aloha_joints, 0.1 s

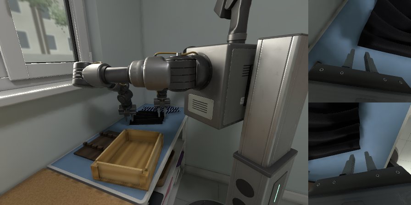R joints 102 -15 -120 84 -62 11 38, 489 53 76, 8 -5 -100, -49 -87 1, 30. L joints 89 45 -109 105 -49 -17 -65, 579 265 59, 37 -20 -91, -48 -88 0, 30. Torso joints 705. Base. Camera -296 565 456, 83 -48 -29, -50 -86 -2
[1.559, 0.794, -1.901, 1.826, -0.853, -0.297, -1.127, 0.27, 1.780, -0.253, -2.098, 1.465, -1.079, 0.192, 0.661, 0.28, 0.705, 0.000, 0.000, 0.000]

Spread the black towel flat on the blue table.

[1.560, 0.793, -1.900, 1.827, -0.854, -0.299, -1.126, 0.27, 1.763, -0.272, -2.101, 1.440, -1.068, 0.184, 0.649, 0.28, 0.705, 0.000, 0.000, 0.000]
